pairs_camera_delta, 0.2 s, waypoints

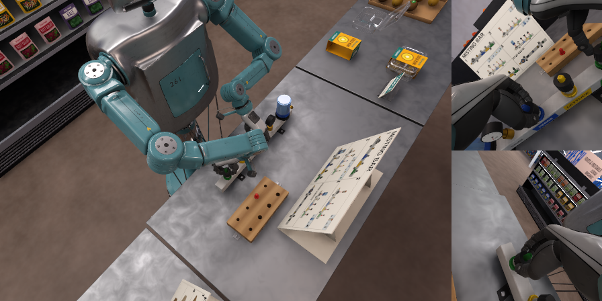R 4 78 1084, 9 52 85, -98 -11 17, 25, tips 15 27 124, 22 67 125, 4 67 125. L 117 -44 1146, 9 52 85, -80 -47 38, 26, tips 16 -25 124, 21 -66 125, 4 -66 125. Base. Camera 1049, -9 -52 -85

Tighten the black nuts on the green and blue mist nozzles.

R: position x=-1 y=-1 z=+1 rotation rx=+2.0 ry=+11.4 rz=+18.7 grip=-16 thumb thumb_x=+1 thumb_y=+13 thumb_z=-3 index index_x=-1 index_y=-8 index_z=-2 middle middle_x=+0 middle_y=-3 middle_z=-1 | L: position x=+0 y=+1 z=+1 rotation rx=+2.0 ry=+11.5 rz=+18.8 grip=-17 thumb thumb_x=+1 thumb_y=-18 thumb_z=-5 index index_x=+0 index_y=+9 index_z=-3 middle middle_x=+0 middle_y=+4 middle_z=-2
